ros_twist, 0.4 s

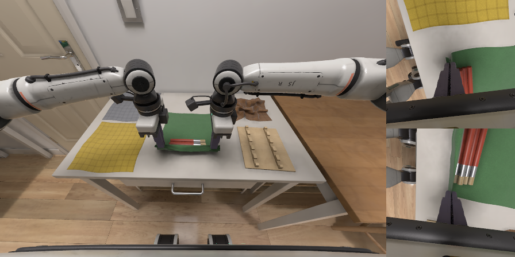R 425 -77 860, -1 0 -100, 100 -1 -1, 2. L 429 121 860, 0 0 -100, 100 -2 0, 2. Base. Head 0 48. Camera 149 0 1258, 67 0 -74, 0 -100 0

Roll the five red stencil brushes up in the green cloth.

right_twist: {linear: {x: 0.031, y: -0.001, z: 0.030}, angular: {x: 0.00, y: 0.00, z: 0.00}}
right_gripper: {position: 0.001}
left_twist: {linear: {x: 0.027, y: 0.000, z: 0.029}, angular: {x: 0.00, y: 0.00, z: 0.00}}
left_gripper: {position: 0.000}
cmd_vel: {linear: {x: 0.000, y: 0.000}, angular: {z: 0.000}}
head: {pan: 0.00, tilt: 0.00}
